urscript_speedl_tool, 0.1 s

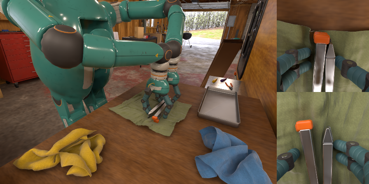R 78 320 519, -1 100 1, -85 -1 52, 54, tips 0 -45 146, 12 24 147, -12 28 147. L 141 319 618, 0 100 -1, 85 -1 -52, 35, tips 0 26 146, 12 -27 147, -12 -25 147. Base. Camera 1138, 1 41 91, 100 -3 0

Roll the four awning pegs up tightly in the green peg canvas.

speedl(in_tool([0.000, 0.000, 0.000, 0.00, 0.00, 0.00]), a=5) # right
rq_move(154) # right
set_thumb([0.000, 0.000, 0.000]) # right
set_index([0.000, -0.023, 0.004]) # right
set_middle([0.000, 0.000, 0.000]) # right
speedl(in_tool([0.000, 0.000, 0.000, 0.00, 0.00, 0.00]), a=5) # left
rq_move(231) # left
set_thumb([0.000, -0.091, -0.044]) # left
set_index([0.000, 0.059, -0.030]) # left
set_middle([0.000, 0.068, -0.029]) # left
set_base([0.000, 0.000, 0.00])
